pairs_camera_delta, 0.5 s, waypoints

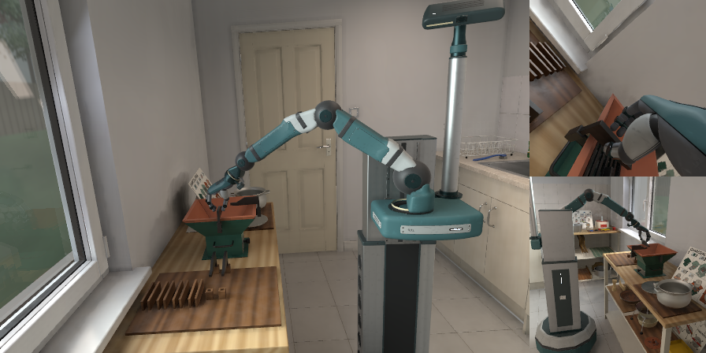R -189 129 1358, 0 89 46, -100 -3 6, 22, tips 15 28 124, 22 65 125, 4 65 125. Base. Camera 668, -6 -97 -23

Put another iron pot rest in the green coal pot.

position x=-9 y=+3 z=-91 rotation rx=-3.9 ry=-2.9 rz=-0.2 grip=-1 thumb thumb_x=+0 thumb_y=+0 thumb_z=+0 index index_x=-1 index_y=+0 index_z=+0 | base forward=+0 left=+0 turn_left=+0.0
